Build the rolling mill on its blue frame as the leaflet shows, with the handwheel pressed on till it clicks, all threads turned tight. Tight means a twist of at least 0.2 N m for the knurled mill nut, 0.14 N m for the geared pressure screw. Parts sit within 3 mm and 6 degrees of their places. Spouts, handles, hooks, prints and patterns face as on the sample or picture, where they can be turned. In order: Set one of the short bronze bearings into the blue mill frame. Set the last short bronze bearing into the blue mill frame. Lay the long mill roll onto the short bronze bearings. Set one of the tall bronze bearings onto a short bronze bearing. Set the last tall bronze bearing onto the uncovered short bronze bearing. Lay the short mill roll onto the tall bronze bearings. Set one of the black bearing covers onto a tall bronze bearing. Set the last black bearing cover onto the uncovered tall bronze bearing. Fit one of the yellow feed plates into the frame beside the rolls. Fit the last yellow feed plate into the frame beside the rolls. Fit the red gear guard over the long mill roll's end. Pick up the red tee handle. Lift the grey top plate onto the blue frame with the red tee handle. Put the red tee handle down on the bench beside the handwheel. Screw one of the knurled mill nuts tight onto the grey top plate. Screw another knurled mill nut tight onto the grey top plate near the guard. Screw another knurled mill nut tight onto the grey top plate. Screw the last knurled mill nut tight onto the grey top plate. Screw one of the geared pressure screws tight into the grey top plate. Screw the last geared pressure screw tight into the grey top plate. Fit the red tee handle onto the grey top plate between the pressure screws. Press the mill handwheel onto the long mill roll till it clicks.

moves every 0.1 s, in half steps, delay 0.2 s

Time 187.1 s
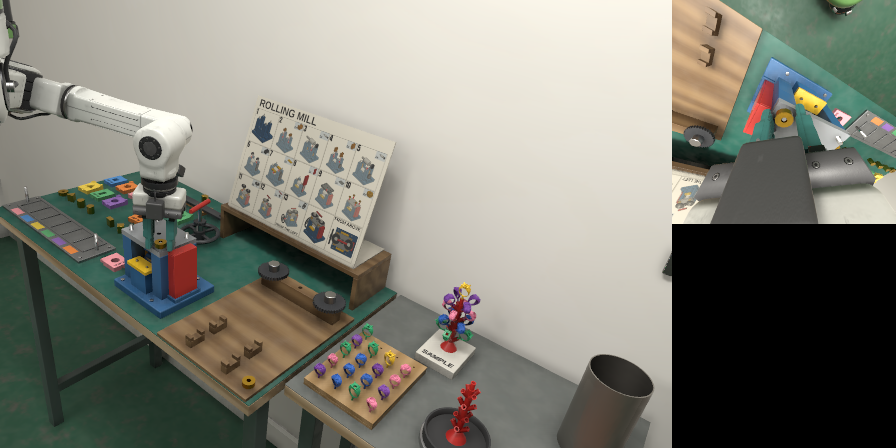C527 R425647493498600502401498486033e347577515

R500500500503394499500
R498500499503394499500
R498500499503394499500
R500500500504396498500e501524487
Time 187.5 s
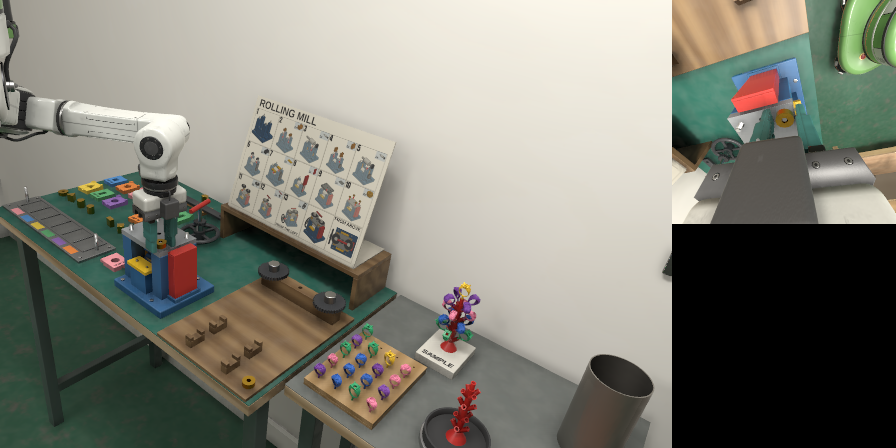C527 R425647493498600501440500420033e345588510

R501500498504396498500e500508496
R500498500503394499500e502500501
R500498500501394498500e501492505
R500500500503394499500e501498503
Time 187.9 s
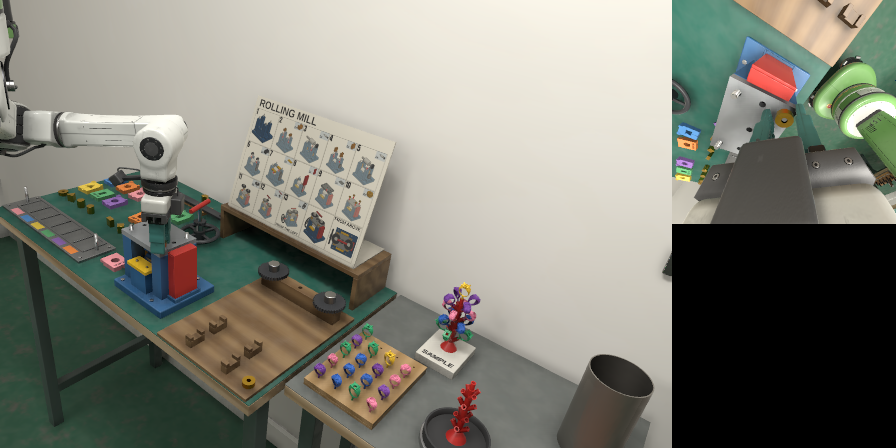C527 R425647493498600502513502401033e344594507

R500500500503394499500e503502499
R500500500504394498500e498500499
R500500500504394498500e497504498
R500500500502394497500e498502499
